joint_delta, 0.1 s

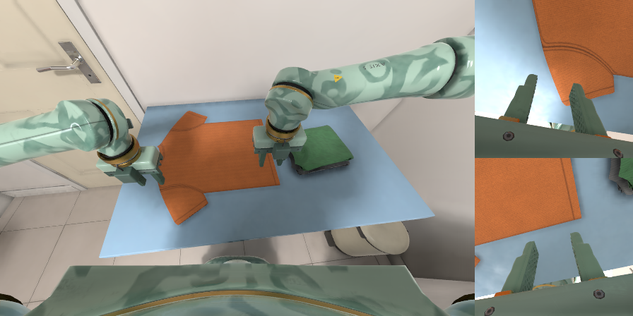R joints 110 30 -106 120 -114 91 -123, 400 -93 132, 0 0 -100, 7 -100 0, 40. L joints 79 62 -77 137 119 -115 117, 350 234 115, 0 0 -100, 8 -100 0, 40. Torso joints 284. Base. Head 0 56. Camera 159 0 507, 56 0 -83, 0 -100 0

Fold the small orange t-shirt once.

R475509477508467474509495 L473467472529450514562495 B500500500 E501500
